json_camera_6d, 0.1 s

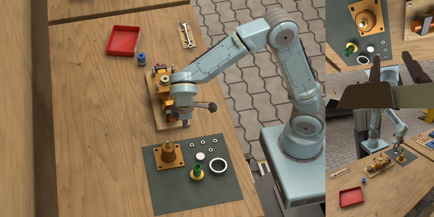R 73 52 1689, 6 64 77, -18 -75 64, 46. Base. Camera 1480, -5 -64 -77
{"arm": {"position": [0.073, 0.052, 1.689], "rotation": [-0.982, 0.174, -0.073, -0.180, -0.749, 0.638], "gripper": 0.046}, "base": [0.000, 0.000, 0.000]}

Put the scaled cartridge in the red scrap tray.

{"arm": {"position": [0.057, 0.004, 1.721], "rotation": [-0.982, 0.173, -0.071, -0.179, -0.750, 0.637], "gripper": 0.046}, "base": [0.000, 0.000, 0.000]}
